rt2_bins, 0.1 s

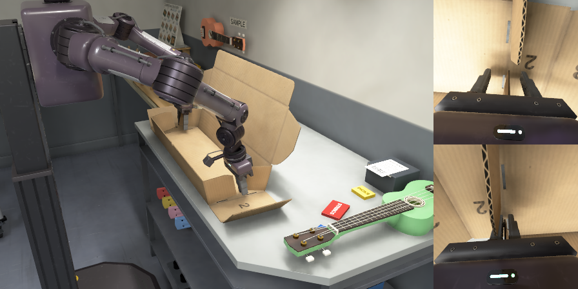R 487 -310 28, 20 0 -98, 2 100 0, 9. L 506 310 29, -6 0 -100, 1 100 0, 60. Base. Camera -23 -1274 683, 37 83 -41, 91 -41 -2

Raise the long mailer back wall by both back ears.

0 128 127 137 128 132 128 140 126 128 125 128 128 128 116 128 128 128
